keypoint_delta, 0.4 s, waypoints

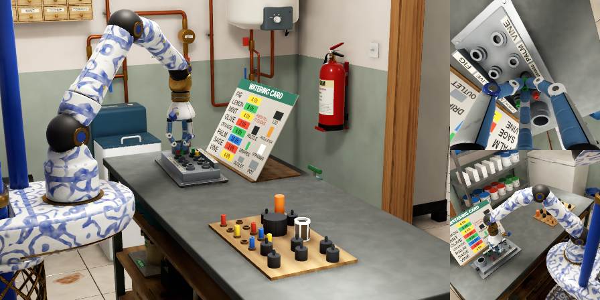R -150 523 2073, -1 100 -1, -73 0 68, 7, tips 0 -10 146, 9 5 146, -12 7 146. Base. Camera 620, 0 25 97, 100 2 0

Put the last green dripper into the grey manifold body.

R498504506495500506505499497t500508496i490494494m511494494 B500500500
